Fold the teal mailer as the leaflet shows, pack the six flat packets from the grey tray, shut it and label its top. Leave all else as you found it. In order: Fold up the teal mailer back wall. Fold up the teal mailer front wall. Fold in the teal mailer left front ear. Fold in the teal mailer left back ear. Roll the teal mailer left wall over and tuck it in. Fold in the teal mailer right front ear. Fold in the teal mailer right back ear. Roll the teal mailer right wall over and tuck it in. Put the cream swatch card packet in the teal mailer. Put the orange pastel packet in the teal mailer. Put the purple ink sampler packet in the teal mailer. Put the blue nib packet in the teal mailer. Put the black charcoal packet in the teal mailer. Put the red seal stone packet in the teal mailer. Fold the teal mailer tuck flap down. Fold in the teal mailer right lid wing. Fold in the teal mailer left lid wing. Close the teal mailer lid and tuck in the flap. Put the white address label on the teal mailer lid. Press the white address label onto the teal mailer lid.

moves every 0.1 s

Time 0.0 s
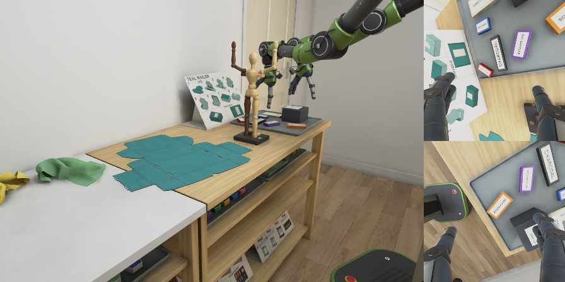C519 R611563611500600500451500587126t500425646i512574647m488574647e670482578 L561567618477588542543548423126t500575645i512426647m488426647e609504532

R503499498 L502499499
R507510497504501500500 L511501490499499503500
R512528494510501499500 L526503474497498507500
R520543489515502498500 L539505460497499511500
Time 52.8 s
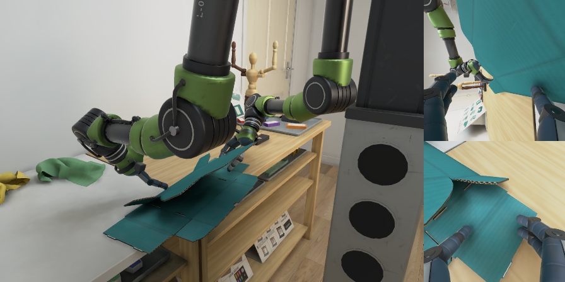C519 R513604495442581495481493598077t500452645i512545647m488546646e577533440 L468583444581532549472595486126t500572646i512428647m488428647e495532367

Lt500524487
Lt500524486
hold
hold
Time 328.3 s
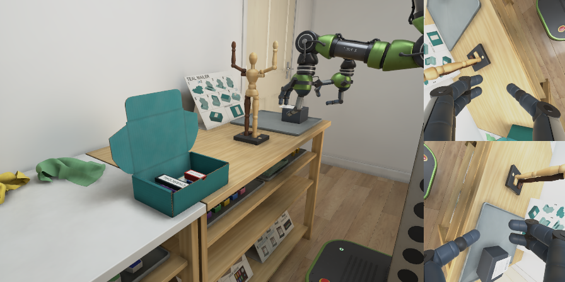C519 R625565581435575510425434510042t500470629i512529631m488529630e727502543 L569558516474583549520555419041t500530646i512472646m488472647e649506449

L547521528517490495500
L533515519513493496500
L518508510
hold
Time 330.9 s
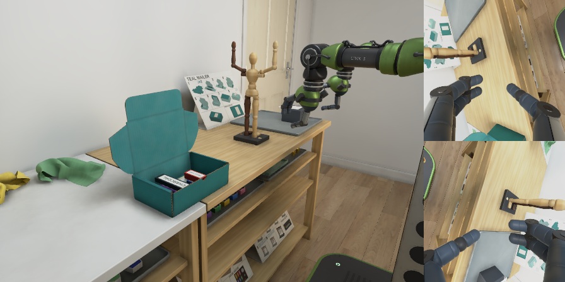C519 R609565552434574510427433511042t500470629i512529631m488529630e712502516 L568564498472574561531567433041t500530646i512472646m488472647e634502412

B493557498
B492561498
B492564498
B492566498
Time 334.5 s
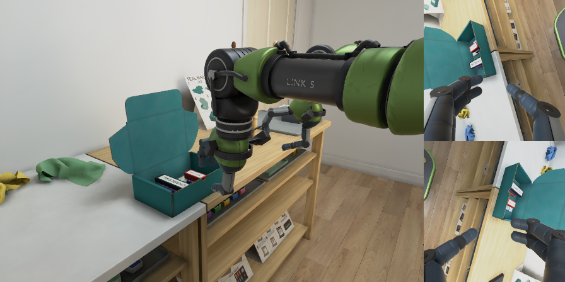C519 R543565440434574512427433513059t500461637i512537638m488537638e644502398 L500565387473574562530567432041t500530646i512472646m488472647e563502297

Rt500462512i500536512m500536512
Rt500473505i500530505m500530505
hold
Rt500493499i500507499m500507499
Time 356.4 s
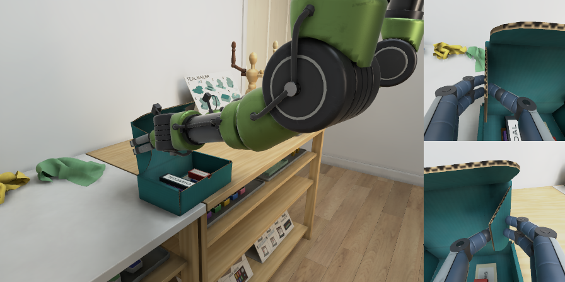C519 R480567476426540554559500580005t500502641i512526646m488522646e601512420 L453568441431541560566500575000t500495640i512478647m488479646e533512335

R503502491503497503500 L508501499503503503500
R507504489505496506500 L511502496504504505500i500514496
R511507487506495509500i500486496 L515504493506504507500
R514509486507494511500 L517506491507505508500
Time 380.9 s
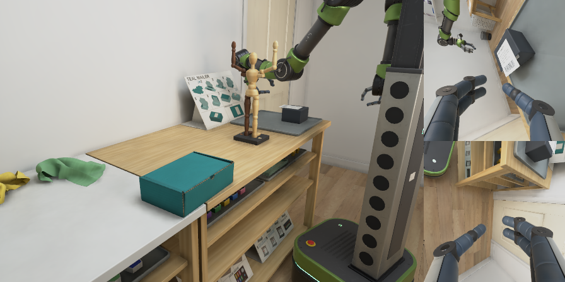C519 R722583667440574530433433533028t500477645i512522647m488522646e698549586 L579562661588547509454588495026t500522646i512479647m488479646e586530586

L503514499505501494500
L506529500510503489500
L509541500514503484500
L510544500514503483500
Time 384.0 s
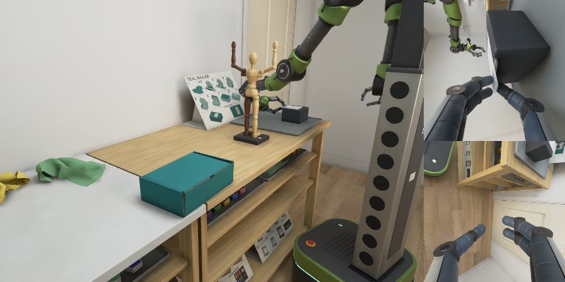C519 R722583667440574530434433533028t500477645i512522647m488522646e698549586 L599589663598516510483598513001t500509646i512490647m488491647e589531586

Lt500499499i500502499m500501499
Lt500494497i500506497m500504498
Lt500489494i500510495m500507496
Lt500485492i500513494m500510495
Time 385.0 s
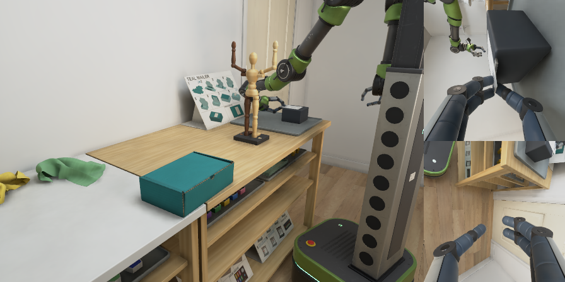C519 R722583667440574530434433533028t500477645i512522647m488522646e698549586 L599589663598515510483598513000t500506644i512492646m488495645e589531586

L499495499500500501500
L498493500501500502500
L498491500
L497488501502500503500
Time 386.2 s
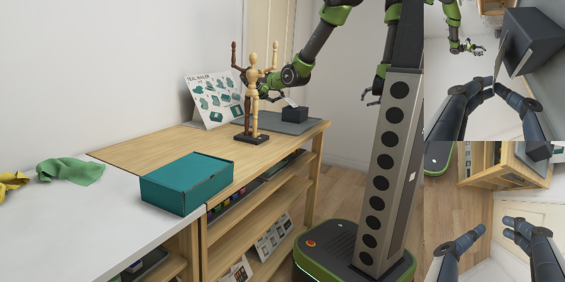C519 R722583667440574530434433533028t500477645i512522647m488522646e698549586 L597573664596525512473594520000t500506644i512493646m488494645e593536580

L500460500500500499500
L499459500499500498500
L500461499
L500472499
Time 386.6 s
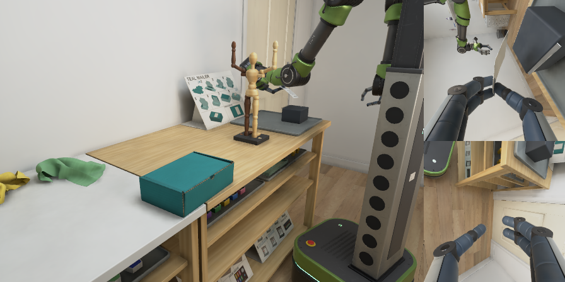C519 R722583667440574530434433533028t500477645i512522647m488522646e698549586 L597560664596524511474595519000t500506644i512493646m488494645e592536581

L500485499
hold
L500498499500500499500
hold
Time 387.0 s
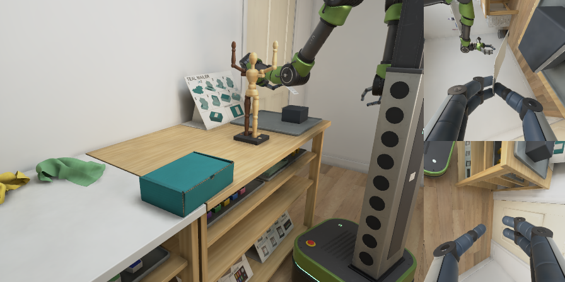C519 R722583667440574530434433533028t500477645i512522647m488522646e698549586 L597556664597524511475595519000t500506644i512493646m488494645e592536581

hold
L510495488499494499500
L521490476498487498500
L533489465499481498500
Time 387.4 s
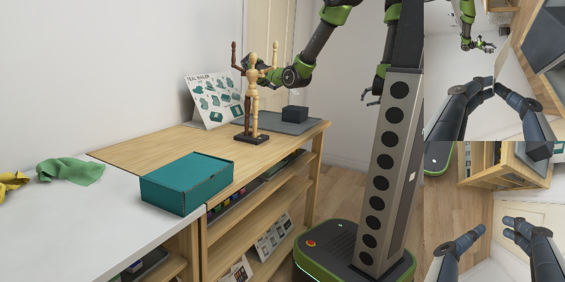C519 R722584667440574530433433533028t500477645i512522647m488522646e698549586 L598555663596523514475595518000t500506644i512493646m488494645e595539576

L540491461501480498500
L545497459503480500500t500489495m500512494
L547500459503480501500
L548502459504480502500
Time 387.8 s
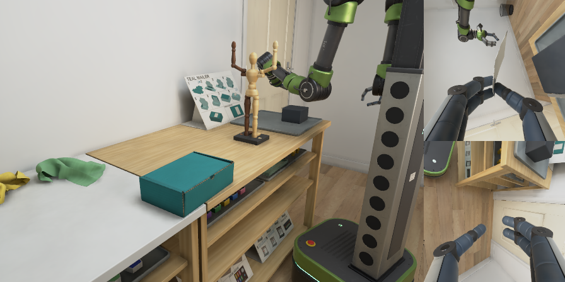C519 R722583667440574530434433533028t500477645i512522647m488522646e698549586 L612553651590522537472595512000t500506644i512493646m488494645e609549553

L548502458504480503500
L546503456505480504500
L543504455504480506500
L538508453502480507500
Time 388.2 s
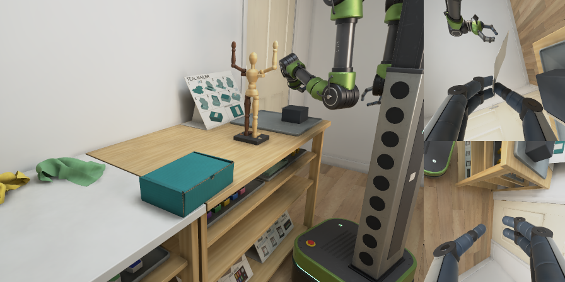C519 R722583667440574530434433533028t500477645i512522647m488522646e698549586 L629555636576525561463593508000t500506644i512493646m488494645e624550524

L533514453500481509500
L526524454497483509500
L519530459495485510500
L511524472496490507500
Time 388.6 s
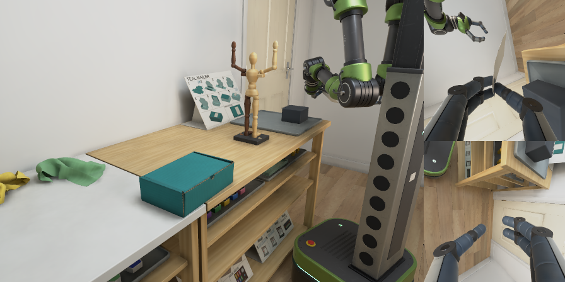C519 R722583667440574530434433533028t500477645i512522647m488522646e698549586 L639562621558534574453588497000t500506644i512493646m488494645e622541496

L505513486
hold
hold
hold
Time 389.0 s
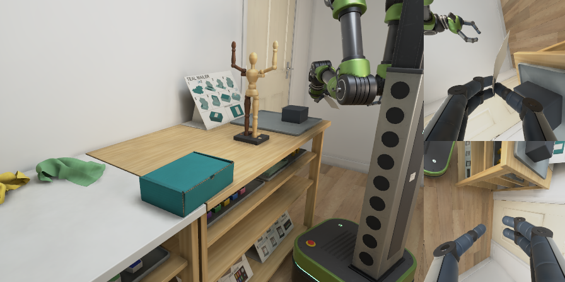C519 R722583667440574530433433533028t500477645i512522647m488522646e698549586 L640565617553537576450587493000t500506644i512493646m488494645e618539491

hold
hold
hold
L499500500
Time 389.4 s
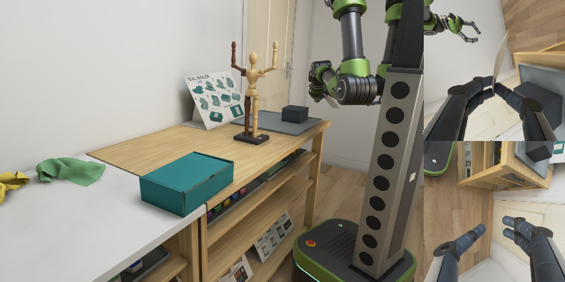C519 R722583667440574530434433533028t500477645i512522647m488522646e698549586 L640566617554537576450587493000t500506644i512493646m488494645e618539491

R500500500
hold
L500500500
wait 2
R500498500 L500498500
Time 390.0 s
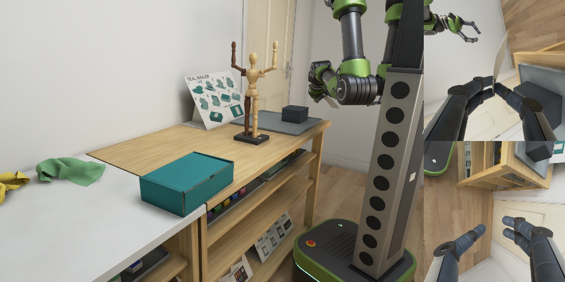C519 R722583667440574530434433533028t500477645i512522647m488522646e698549586 L639566618554537576450587493000t500506644i512493646m488494645e619539491

R500494500e500494499 L500494500e499494500
R500487500e500486499 L500487500e499486500
R500479500e500478499 L501479500t500490496m500513494e499478500
R500472499e500474500 L501473499e499474500
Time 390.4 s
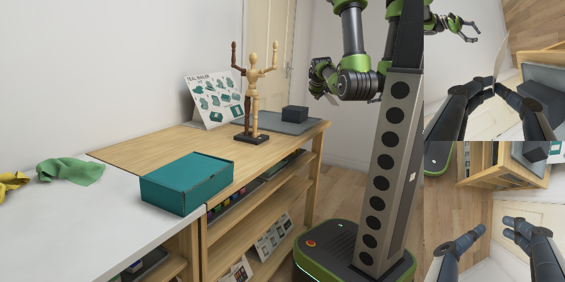C519 R722580667440574530434433533028t500477645i512522647m488522646e698545586 L640562618554537576450587493000t500506644i512493646m488494645e619535491

R500466499e501473501 L500467499e499473500
R500467499e500473501 L500468499e500473500
R500471500e500473500 L500470500e500473500
R500473500e500473500 L500473500e499473500
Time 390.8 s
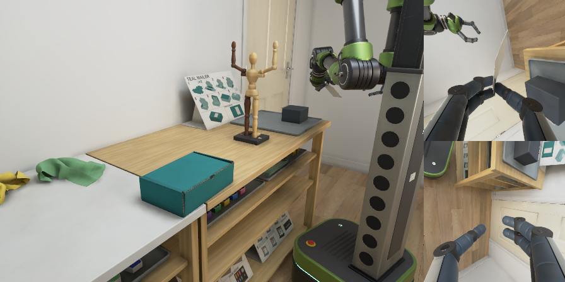C519 R722568667440574530433433533028t500477645i512522647m488522646e698536586 L640550618554537576450587493000t500506645i512493646m488495645e618526491

R500474500e500473500 L500473500e499473500
R500473500e500473500 L500473500e500473500
R500472500e500473500 L500472500e500473500
R501473500e500473500 L500473499e500473500
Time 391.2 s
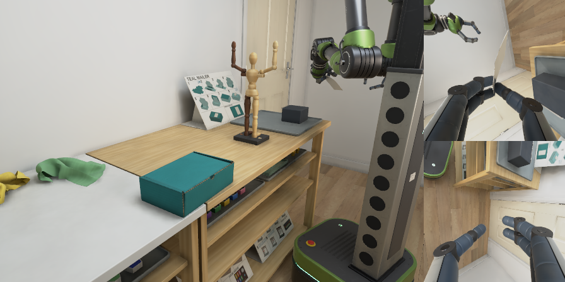C519 R722559667440574530433433533028t500477645i512522647m488522646e698527586 L640541618554537576450586493000t500506645i512493646m488495645e619517491

R501473499e500473500 L500473499e499473500
R500473499e500473500 L500473499e499473500
R500474499e500473499 L500474500e499473500
R500475500e500473499 L500475500e499473500
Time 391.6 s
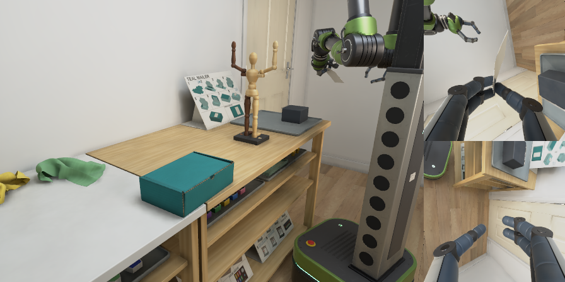C519 R722550667440574530433433533028t500477645i512522647m488522646e698518586 L640532618554537576450586493000t500506645i512493646m488495645e619508491

R500479500e499473499 L500479500e499473499
R500484500e499478498 L500484500e499478499
hold
hold
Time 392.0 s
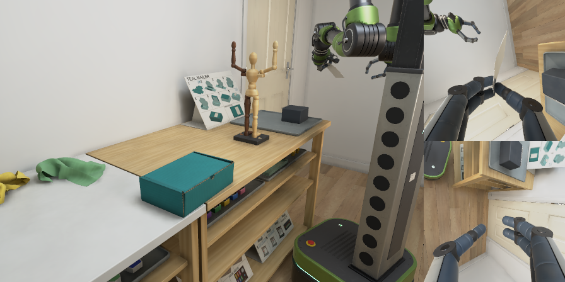C519 R722545667440574530434433533028t500477645i512522647m488522646e698510586 L640527618554537576450586493000t500506645i512493646m488495645e619500491

L500499499
hold
hold
hold
B498504501
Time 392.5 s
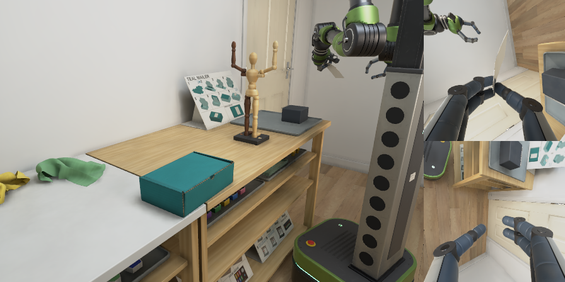C519 R722545667440574530434433533028t500477645i512522647m488522646e698510586 L639527618554537576450587493000t500506645i512493646m488495645e619500491

B492514504
B484528508
B478539511
B473547513
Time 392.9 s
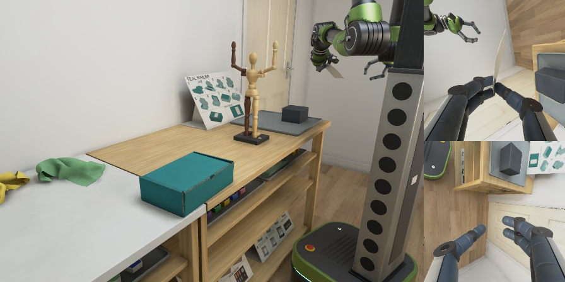C519 R715545659439574528433433532028t500477645i512522647m488522646e692510575 L634527608552537577450586492000t500506645i512493646m488495645e615500478

Lt500489495i500511495m500513493 B470551514
B470552514
B473548513
B477540511
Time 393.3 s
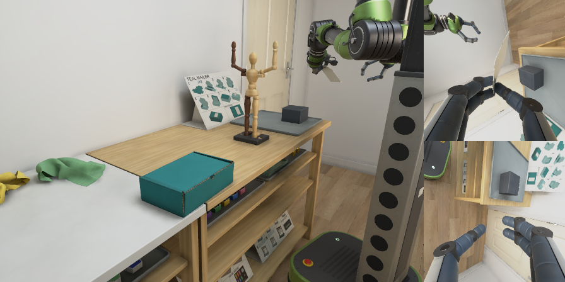C519 R699544634438574526431433529028t500477645i512522647m488522646e681510553 L620527580549536579451587490000t500506645i512493646m488495645e608500453

B483529508
B490517505
B497507502
B500505502
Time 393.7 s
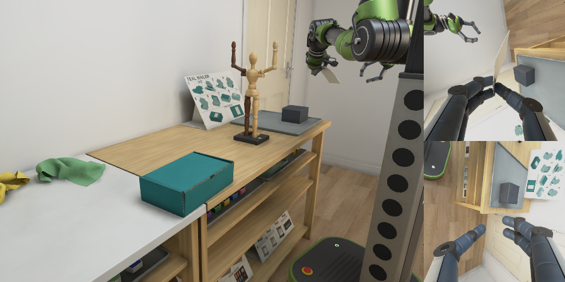C519 R694544626438574525431433527028t500477645i512522647m488522646e677510544 L616527570547537580451587489000t500506645i512493646m488495645e605500443

B500511503
B499519504
B498526506
B497533508
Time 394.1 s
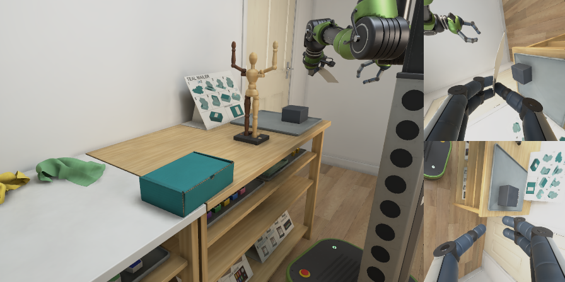C519 R688545624437574524431433527028t500477645i512522647m488522646e671510539 L611527567546537580451586488000t500506645i512493646m488495645e601500437

B497540509
B497545510
B497549512
B496553513
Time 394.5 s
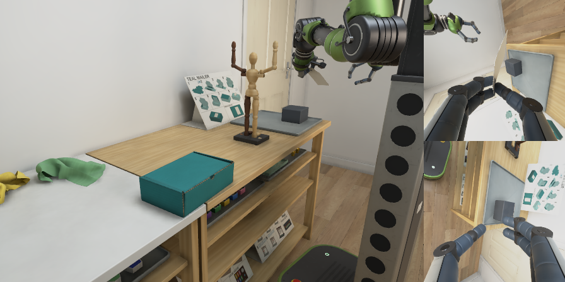C519 R670545610437574522430433525028t500477645i512522647m488522646e657510526 L595527551544537582452586487000t500506645i512493646m488495645e590500422

B496557514
B496561515
B495564515
B495566516
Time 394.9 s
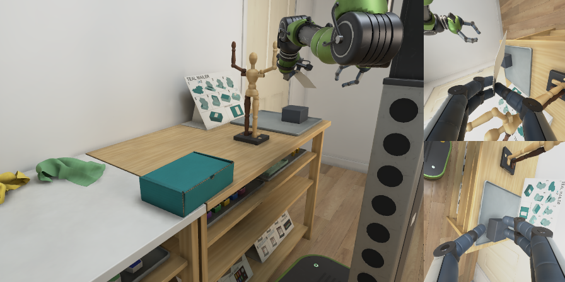C519 R651545595436574520429433522028t500477645i512522647m488522646e638510508 L578527533541537583452586485000t500506645i512493646m488495645e575500401

B495567516
B495567516
B495566516
B495565516
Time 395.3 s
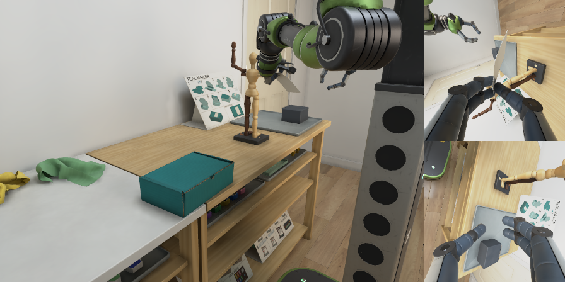C519 R626545573435574517428433519028t500477645i512522647m488522646e617510486 L555527508537537585453587483000t500506645i512493646m488495645e560500377

B495564515
B495561515
B496558514
B496554513
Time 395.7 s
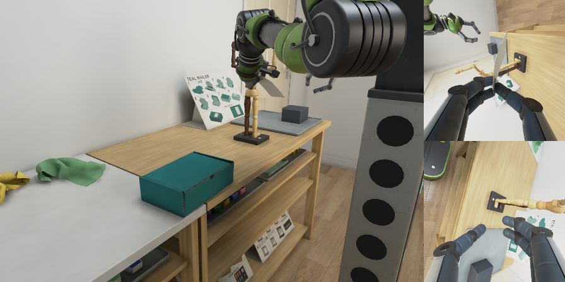C519 R601544550434574513427433515028t500477645i512522647m488522646e599510465 L534527481532537587454587481000t500506645i512493646m488495645e547500353

B497549512
B497544511
B497538509
B498532508
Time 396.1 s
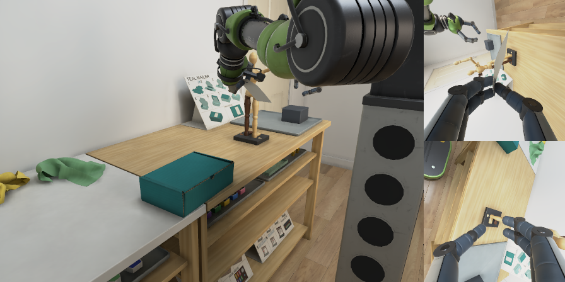C519 R587544536434574511427433513028t500477645i512522647m488522646e587510450 L522527465530537588455587479000t500506645i512493646m488495645e538500336

B499526506
B499519505
B499512503
hold
